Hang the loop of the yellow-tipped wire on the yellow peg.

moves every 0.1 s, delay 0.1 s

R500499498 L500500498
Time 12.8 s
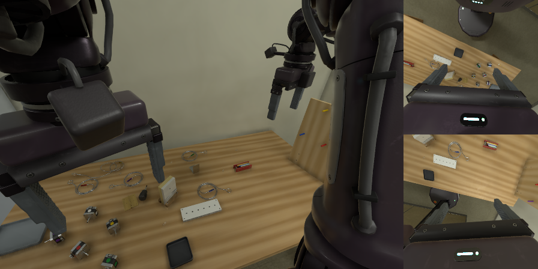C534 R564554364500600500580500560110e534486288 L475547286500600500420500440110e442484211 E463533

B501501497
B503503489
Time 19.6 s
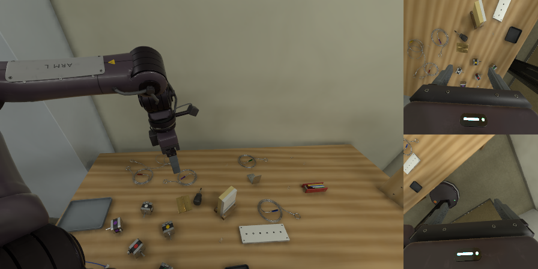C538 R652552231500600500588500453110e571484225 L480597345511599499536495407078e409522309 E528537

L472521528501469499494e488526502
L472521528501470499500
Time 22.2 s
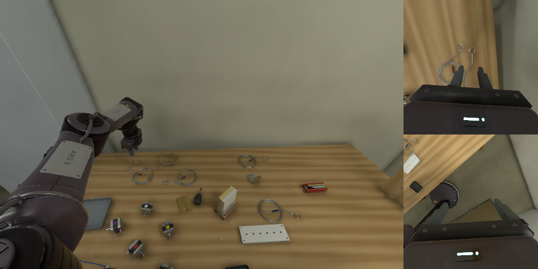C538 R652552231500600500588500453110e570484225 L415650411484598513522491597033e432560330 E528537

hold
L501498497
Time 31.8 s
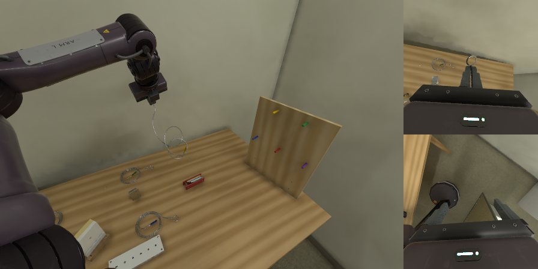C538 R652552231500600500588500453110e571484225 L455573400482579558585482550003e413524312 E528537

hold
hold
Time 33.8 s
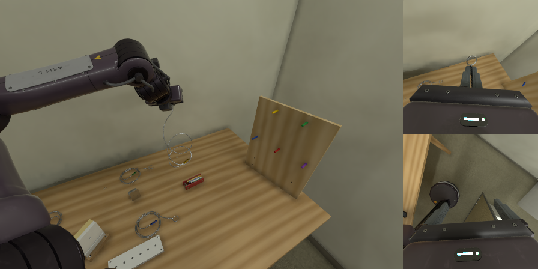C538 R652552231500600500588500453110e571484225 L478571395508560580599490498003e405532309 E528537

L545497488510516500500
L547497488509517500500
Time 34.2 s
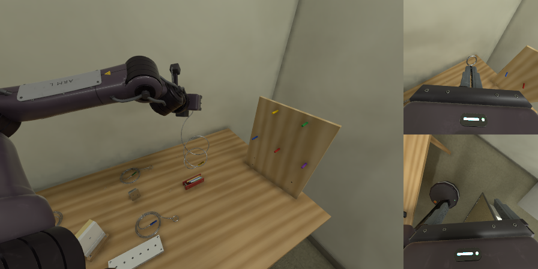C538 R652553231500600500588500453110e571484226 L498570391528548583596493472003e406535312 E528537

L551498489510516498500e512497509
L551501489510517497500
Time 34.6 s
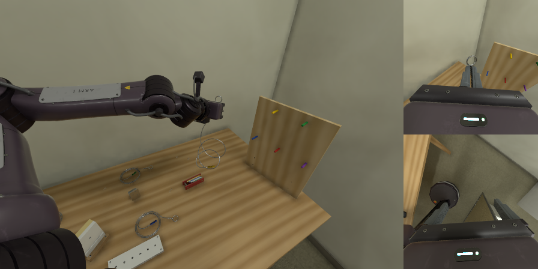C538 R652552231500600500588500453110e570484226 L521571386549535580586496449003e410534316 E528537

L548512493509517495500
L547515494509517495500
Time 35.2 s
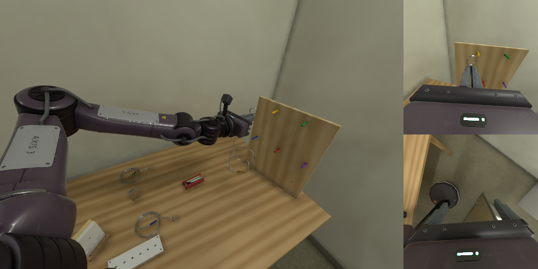C538 R652552231500600500588500453110e570484225 L552580383578515560561499421003e424542326 E528537

L529510503506514493500
L524507506504510496500
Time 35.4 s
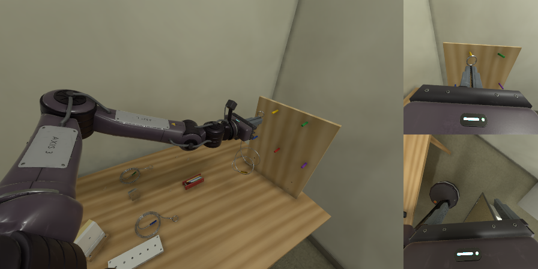C538 R652552231500600500588500453110e570484225 L559584384586508551551500414003e431545329 E528537

L520504507502506497500
L511501504501503498500
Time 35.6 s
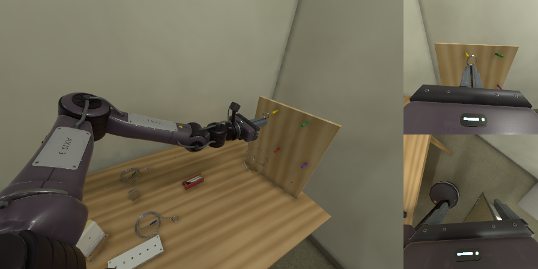C538 R652552231500600500588500453110e570484225 L565585386589505546546501411003e436548331 E528537

hold
hold
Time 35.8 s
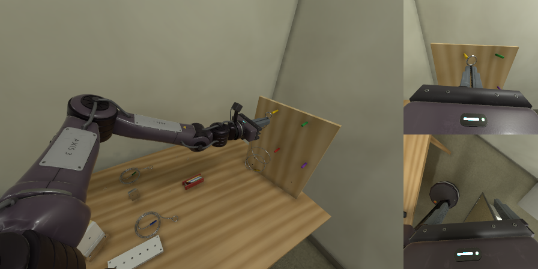C538 R652552231500600500588500453110e570484225 L566585386590503544544501410003e439550332 E528537

hold
hold
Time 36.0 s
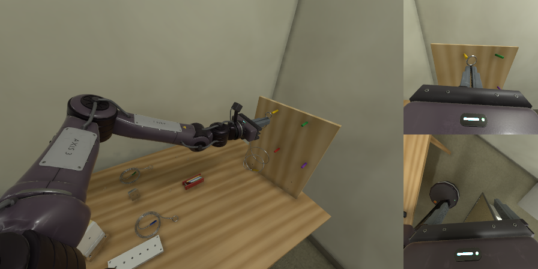C538 R652552231500600500588500453110e570484225 L566585386590503544544501410003e439550332 E528537

hold
L500500500
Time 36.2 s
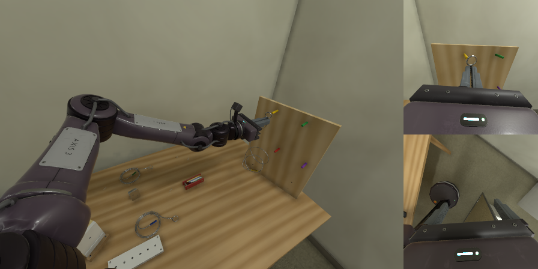C538 R652552231500600500588500453110e570484225 L566585386590503544544501410003e440550332 E528537

L499500501
hold
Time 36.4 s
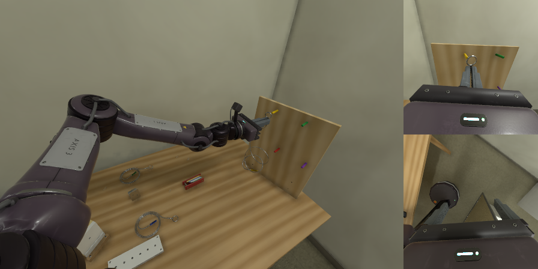C538 R652552231500600500588500453110e570484225 L566585387590503544544501410003e440550332 E528537

hold
hold
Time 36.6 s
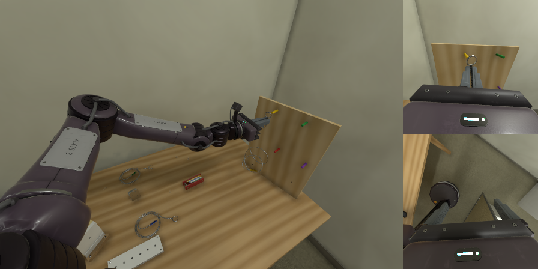C538 R652552231500600500588500453110e570484225 L566585387590503544544501410003e440550332 E528537

hold
L502500501
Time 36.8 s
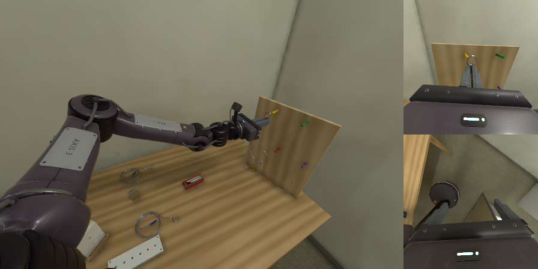C538 R652552231500600500588500453110e570484225 L566585387590503544544501410003e440550332 E528537

L505501504
L508503507
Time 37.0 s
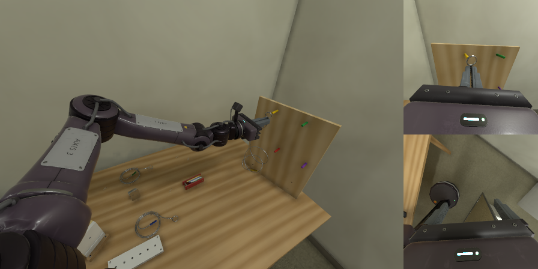C538 R652552231500600500588500453110e570484225 L567586388590503544544501410003e440550332 E528537

L510503509
L511502510e520503503
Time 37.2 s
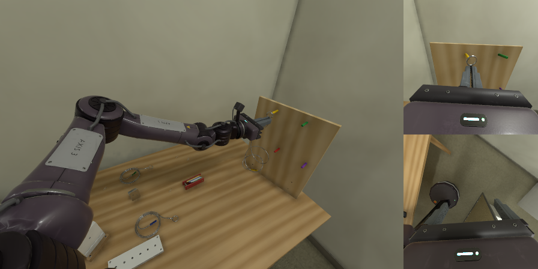C538 R652552231500600500588500453110e570484225 L570587389590503544544501410003e443551333 E528537

L511502509
L510501509
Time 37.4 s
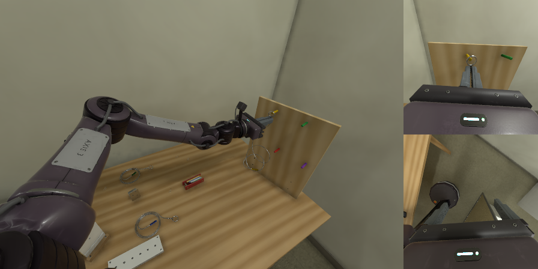C538 R652553231500600500588500453110e570484225 L572588392590503544544501410003e446552333 E528537

L510501509
L510500508
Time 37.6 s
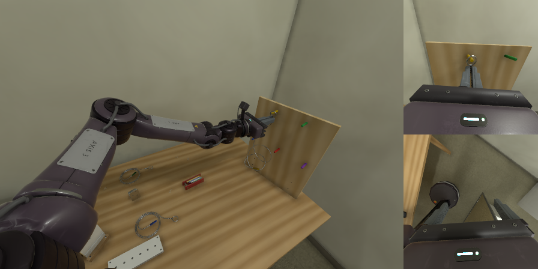C538 R652553231500600500588500453110e570484226 L575588394590503544544501410003e449552334 E528537

L508501507
L505502505
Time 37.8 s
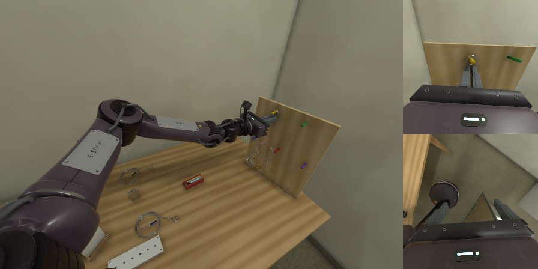C538 R652553231500600500588500453110e570484226 L577589396590503544544501410003e453554334 E528537

L503503503
hold
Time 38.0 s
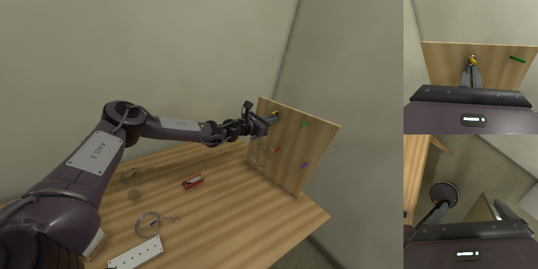C538 R652553231500600500588500453110e570484226 L578589397590503544544501410003e455554334 E528537

L499501500500500501500
hold
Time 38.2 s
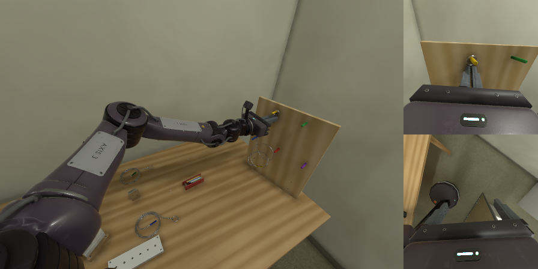C538 R652553231500600500588500453110e570484226 L579589398590503544544501410003e456555334 E528537

L499501499
hold
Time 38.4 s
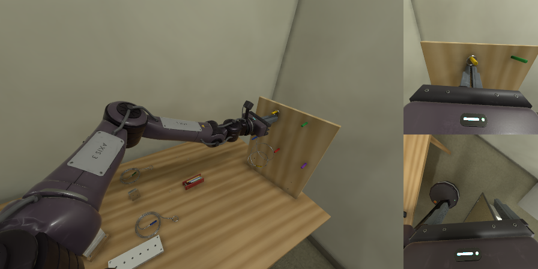C538 R652553231500600500588500453110e570484226 L579589398590503544544501410003e456555334 E528537

hold
hold
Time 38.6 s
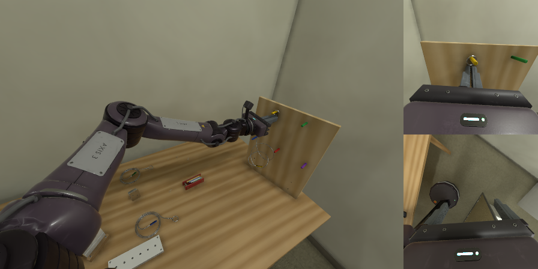C538 R652553231500600500588500453110e570484226 L579589398590503544544501410003e456555334 E528537

L499501499500500500521
hold
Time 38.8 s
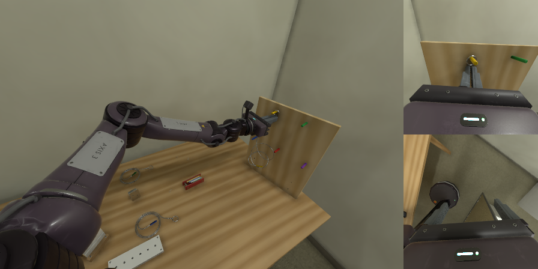C538 R652553231500600500588500453110e570484226 L579589398590503544544501410003e456555334 E528537

hold
hold
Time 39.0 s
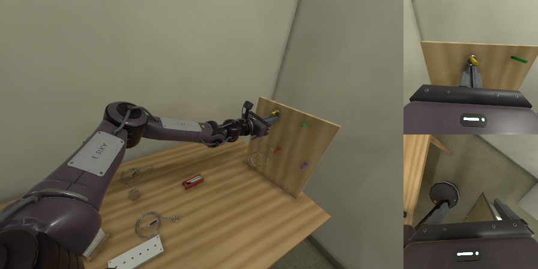C538 R652553231500600500588500453110e570484226 L579589398590503544544501410003e456555334 E528537

hold
hold
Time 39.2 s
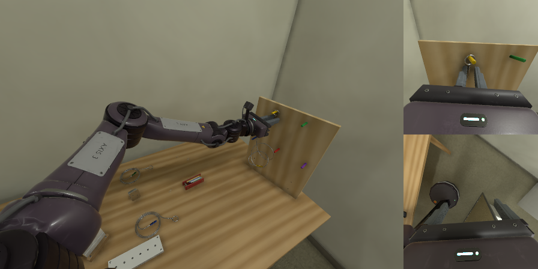C538 R652553231500600500588500453110e570484226 L579590397590503544544501410023e456555334 E528537

hold
hold
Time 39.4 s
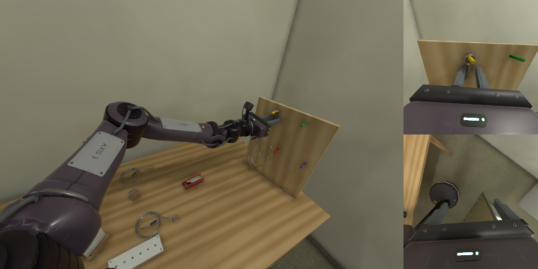C537 R652553231500600500588500453110e570484226 L579590397590503544544502410024e456555335 E528537

L494499501500499500509
L486499497
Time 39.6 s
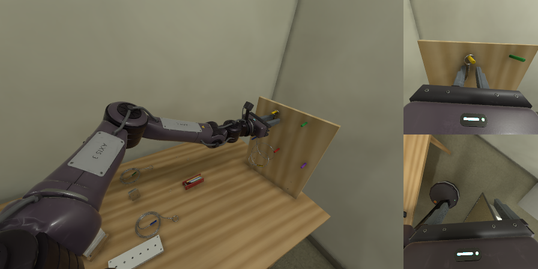C538 R652553231500600500588500453110e570484226 L579590397590503544544502410023e456555335 E528537

L478498491
L470497485
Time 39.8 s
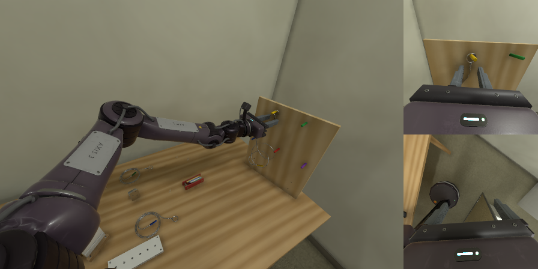C538 R652553231500600500588500453110e570484225 L575590396589504545545502411032e453555334 E528537

L465495482
L465496482
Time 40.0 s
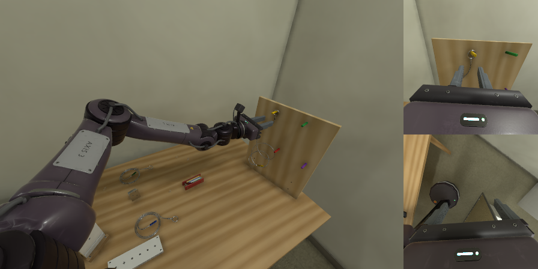C538 R652553231500600500588500453110e570484225 L570590393589504545545502411032e446553333 E528537

L471498485
L479499489e478502494
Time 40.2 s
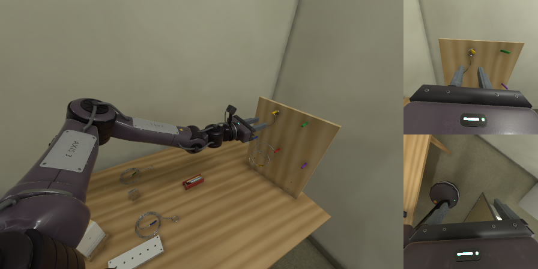C538 R652553231500600500588500453110e570484226 L561589389589503545545501411032e438552332 E528537

L487499494e486504496
hold
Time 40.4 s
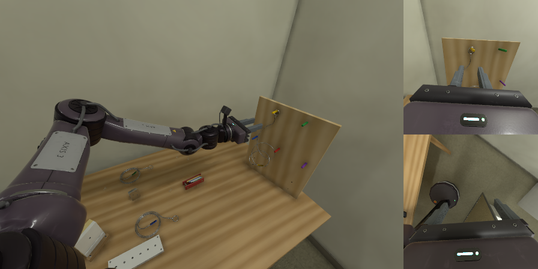C538 R652552231500600500588500453110e570484225 L557588387589504545545501411032e433551331 E528537

L499498498
hold
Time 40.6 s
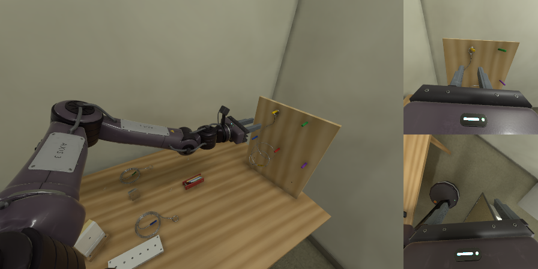C538 R652552231500600500588500453110e570484225 L556588387589503545545502410032e431552330 E528537

hold
hold
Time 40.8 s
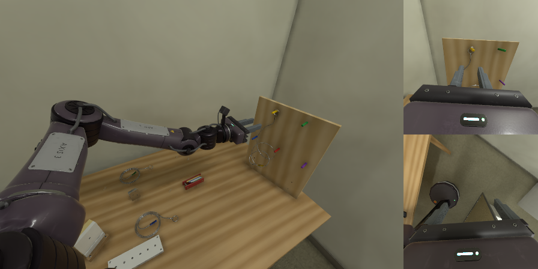C538 R652552231500600500588500453110e570484225 L556589387589503545544502410032e431552330 E528537

hold
hold
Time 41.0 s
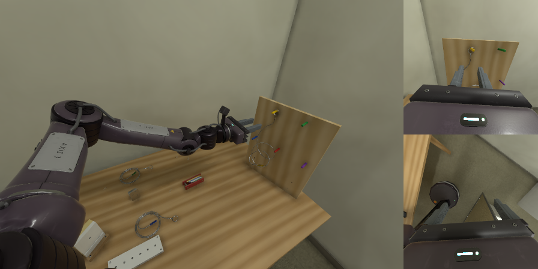C538 R652552231500600500588500453110e570484225 L556588387589503545544502410032e431552330 E528537

hold
L499499499
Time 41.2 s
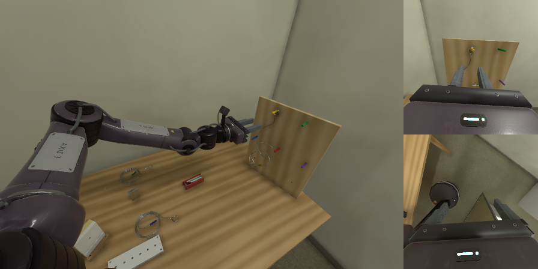C538 R652552231500600500588500453110e570484225 L556588387589503545545502410032e431552330 E528537

hold
hold
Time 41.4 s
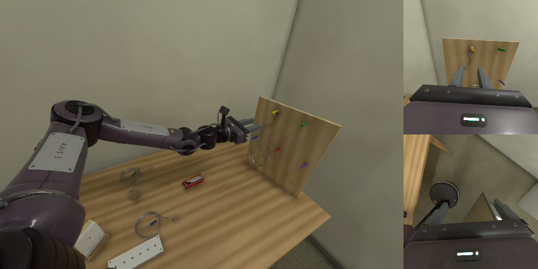C538 R652552231500600500588500453110e570484225 L556588387589503545545501410032e431552330 E528537

hold
hold
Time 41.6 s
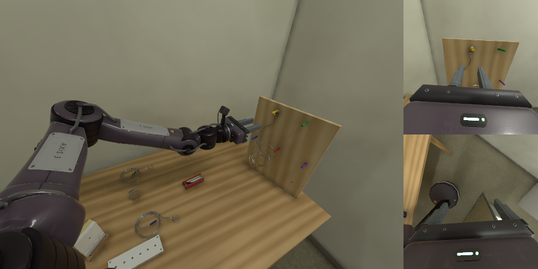C538 R652552231500600500588500453110e570484225 L556588387589503545545502410032e431552330 E528537

hold
hold
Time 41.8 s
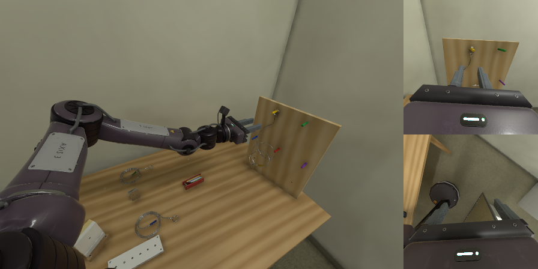C538 R652552231500600500588500453110e570484225 L556588387589503545545502410032e431552330 E528537

hold
hold
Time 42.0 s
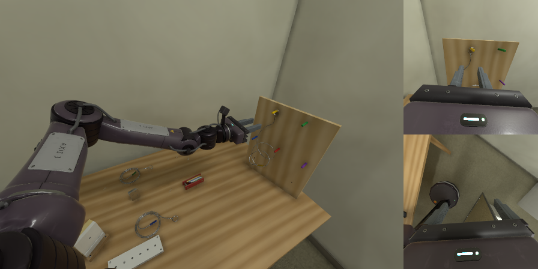C538 R652552231500600500588500453110e570484225 L556588387589503545545502410032e431552330 E528537

hold
hold
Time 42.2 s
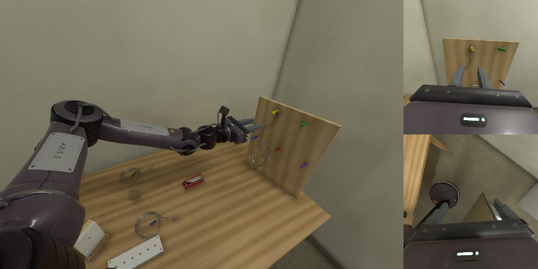C538 R652552231500600500588500453110e570484225 L556588387589503545545502410032e431552330 E528537

hold
hold
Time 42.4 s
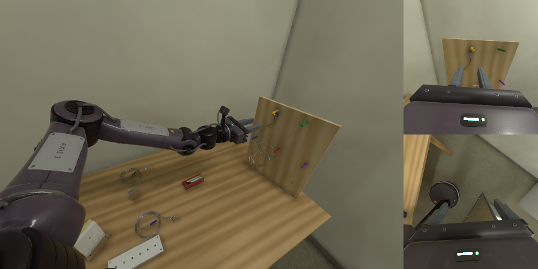C538 R652552231500600500588500453110e570484225 L556588387589503545545502410032e431552330 E528537

done
